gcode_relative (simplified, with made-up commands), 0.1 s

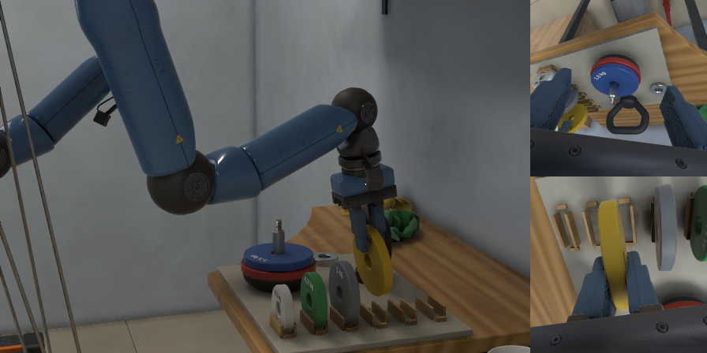R 518 -326 148, 13 -7 -99, -88 45 -15, 20. L 440 91 237, 17 -41 -90, 89 45 -3, 94. Base. Camera -609 -1187 580, 70 68 -22, 70 -72 -1

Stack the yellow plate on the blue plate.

T1 G91 G1 X0.3 Y5.5 Z1.9 A-2.1 B-3.6 C1.3 S0.2
